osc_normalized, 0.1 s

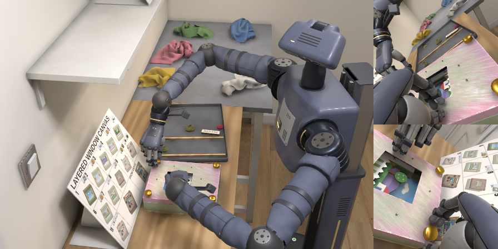R 546 -131 86, 0 0 -100, 45 89 0, 32, tips 15 23 124, 24 70 126, 6 70 125, -10 40 65, -21 40 59. L 469 55 85, -1 -27 -96, 8 96 -27, 3, tips 15 -39 123, 23 -57 126, 6 -56 126, -10 -40 67, -22 -39 60. Base. Camera 554 1149 1165, -8 -81 -59, -99 11 -2

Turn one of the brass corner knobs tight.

[0.000, 0.000, 0.000, -0.001, -0.007, 0.201, 0.33, 0.000, 0.000, 0.000, 0.000, 0.000, 0.000, 0.000, 0.000, 0.000, 0.000, 0.000, 0.000, 0.000, 0.000, 0.000, 0.000, 0.000, 0.000, 0.000, 0.000, 0.000, 0.48, 0.000, 0.000, 0.000, 0.000, 0.000, 0.000, 0.000, 0.000, 0.000, 0.000, 0.000, 0.000, 0.000, 0.000, 0.000, 0.000, 0.000, 0.000]
